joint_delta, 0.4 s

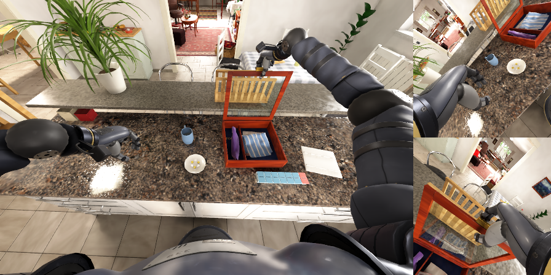R joints 87 41 -75 59 66 -56 23, 767 -337 376, 17 0 -99, 99 -2 17, 28, tips 15 25 125, 23 69 125, 6 68 125, -10 40 66, -22 39 60. L joints 87 80 -85 142 66 -63 44, 398 223 318, 0 0 -100, -91 42 0, 30, tips 15 -24 124, 24 -69 125, 7 -69 125, -10 -40 66, -22 -39 60. Torso joints 917. Base. Head -6 52. Camera 125 -7 712, 62 -6 -78, -10 -100 0

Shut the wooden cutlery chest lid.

R498515501527495494513500t500500500i500500501m500500500r500500500l500500500 L500500500500500500500499t500500500i500499500m500500500r500500500l501499499 B500500500
